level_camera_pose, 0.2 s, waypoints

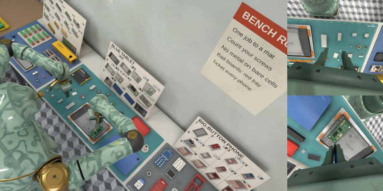R -66 1209 574, 0 100 2, -97 0 -23, 11. L -278 1197 740, 0 100 0, -59 0 81, 43. Base. Camera 1282, 13 84 53, 99 -15 0
R484802394500600502403500477011 L431799435500600500441500581043 B500500500

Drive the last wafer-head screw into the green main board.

R484802393497600503425500433000
